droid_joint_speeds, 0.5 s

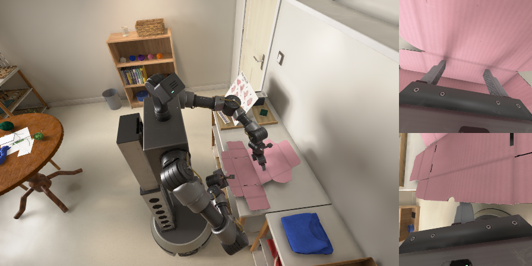R joints 35 35 -101 127 17 -64 -97, 347 -53 22, 49 45 -74, 20 -89 -41, 0. L joints 80 -6 -109 63 -63 -18 -22, 600 -20 50, 31 -1 -95, -4 -100 0, 88. Torso joints 775. Base. Camera 107 -677 1127, 10 69 -72, 98 -20 -5

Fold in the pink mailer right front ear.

[0.02, 0.00, 0.01, -0.01, -0.05, 0.01, 0.06, 1.00, 0.00, 0.05, 0.16, 0.24, -0.33, 0.24, 0.19, 0.20, 0.000, 0.000, 0.000, 0.000]
